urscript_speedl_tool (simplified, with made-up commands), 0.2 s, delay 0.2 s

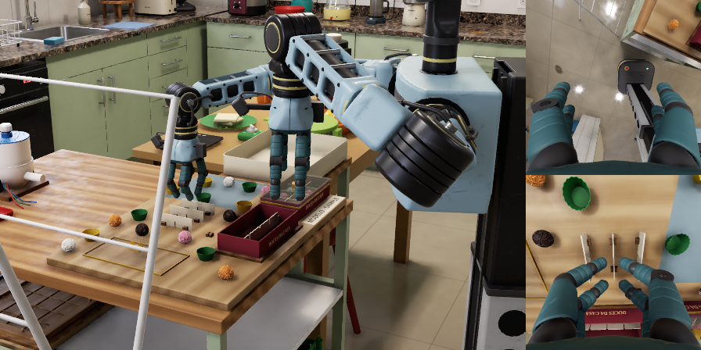R -175 619 1645, 1 100 0, 47 0 88, 15, tips 19 -16 131, 19 15 131, -19 16 131, -19 -15 131. L 45 395 1116, 0 100 0, 11 0 99, 112, tips 19 66 131, 19 -66 131, -19 -66 131, -19 66 131. Base. Camera 708, 0 33 94, 100 0 0

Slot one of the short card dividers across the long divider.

right: speedl(in_tool([-0.001, 0.001, 0.002, 0.00, 0.00, 0.00]), a=5)
right: rq_move(220)
right: set_thumb([0.000, 0.000, 0.000])
right: set_index([0.000, 0.000, 0.000])
right: set_middle([0.000, 0.000, 0.000])
right: set_ring([0.000, 0.000, 0.000])
left: speedl(in_tool([0.000, 0.000, 0.000, 0.00, 0.00, 0.00]), a=5)
left: rq_move(0)
left: set_thumb([0.000, 0.000, 0.000])
left: set_index([0.000, 0.000, 0.000])
left: set_middle([0.000, 0.000, 0.000])
left: set_ring([0.000, 0.000, 0.000])
set_base([0.000, 0.000, 0.00])
